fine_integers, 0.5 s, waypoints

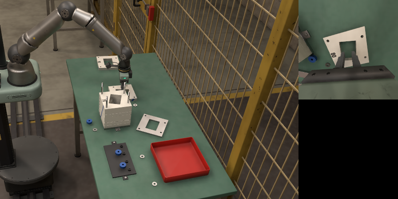R 574 -218 49, 0 0 -100, 18 98 0, 21. Base. Camera 105 -1836 1281, 29 74 -61, 95 -29 10
57425,-21757,4917,-2839,-31282,-20,2107,0,0,0

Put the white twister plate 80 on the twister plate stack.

57341,-21651,1603,-2846,-31280,-19,2107,-2,-23,0
